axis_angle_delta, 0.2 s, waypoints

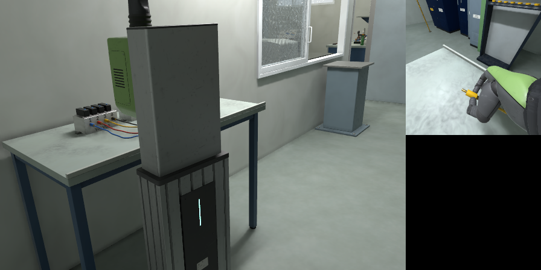R 484 -616 939, 38 -32 -87, -86 -47 -20, 3, tips 18 33 106, 18 58 108, 6 45 63, -10 43 56. Base. Camera -822 552 1343, 71 -63 -32, -67 -74 -4

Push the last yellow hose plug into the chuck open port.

position: -2.5 -0.1 0.4; rotation: -0.55 0.44 0.71 9.8; gripper: 0.0; thumb: 0.0 0.5 -0.3; index: 0.2 -0.7 -0.4; middle: 0.0 0.0 0.0; ring: 0.0 0.0 0.0
base: 0.0 0.0 0.0
